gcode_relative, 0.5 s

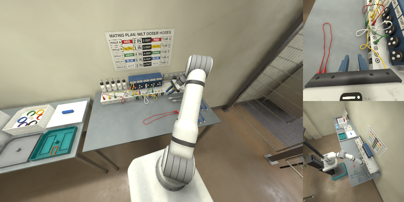R 601 -214 137, 12 64 -76, 99 2 17, 28. Base. Head -17 47. Camera 0 126 747, 65 -20 -73, -29 -96 0

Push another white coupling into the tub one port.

G91 G1 X-13.6 Y-111.0 Z-56.6 A4.2 B7.8 C-7.2 S27.7
